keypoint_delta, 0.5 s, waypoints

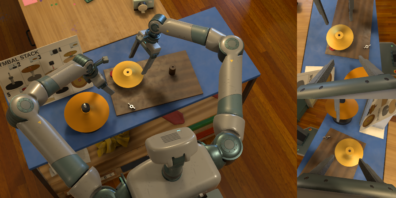R -16 1600 1017, -34 91 -23, -56 0 83, 101. L -167 1600 903, 28 94 18, 56 -1 -83, 101. Base. Camera 1719, 2 89 46, 100 -2 0

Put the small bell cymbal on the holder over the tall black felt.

R530504535515507508514508508 L520507539500501503500500503 B500500500
